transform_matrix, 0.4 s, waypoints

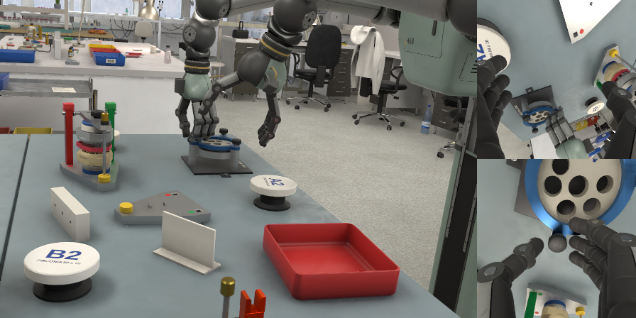R 664 -33 944, 1 0 -100, -58 81 -1, 29, tips 0 -24 145, 23 23 147, 0 23 147, -23 22 147. L 599 230 1034, 35 -22 -91, 93 1 36, 109, tips 0 64 145, 23 -63 146, 0 -63 146, -23 -63 146. Base. Camera 737 1217 1241, -15 -95 -27, -99 13 8
right matrix: -0.814 -0.581 0.010 0.664 -0.581 0.814 -0.003 -0.033 -0.006 -0.009 -1.000 0.944; gripper: 0.029; thumb: 0.000 -0.024 0.145; index: 0.023 0.023 0.147; middle: 0.000 0.023 0.147; ring: -0.023 0.022 0.147
left matrix: 0.074 0.932 0.355 0.599 0.975 0.007 -0.223 0.230 -0.210 0.362 -0.908 1.034; gripper: 0.109; thumb: 0.000 0.064 0.145; index: 0.023 -0.063 0.146; middle: 0.000 -0.063 0.146; ring: -0.023 -0.063 0.146
base: 0.000 0.000 0.000

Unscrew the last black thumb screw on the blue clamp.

right matrix: -0.948 0.318 0.006 0.663 0.318 0.948 -0.001 -0.033 -0.006 0.001 -1.000 0.945; index: 0.023 0.022 0.147; ring: -0.023 0.022 0.146
left matrix: 0.074 0.932 0.355 0.598 0.975 0.007 -0.223 0.230 -0.210 0.363 -0.908 1.034; thumb: 0.000 0.065 0.145
